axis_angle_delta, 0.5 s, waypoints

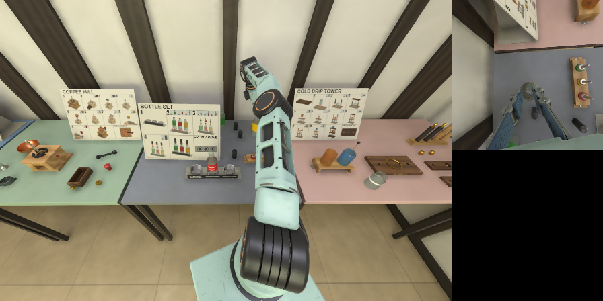R 664 -357 167, -4 -29 -95, -99 15 -1, 24. Base. Camera -5 105 731, 63 -25 -74, -37 -93 0

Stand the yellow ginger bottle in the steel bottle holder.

position: -2.9 3.3 5.2; rotation: 0.01 0.01 1.00 27.4; gripper: 1.2
base: 0.0 0.0 0.0
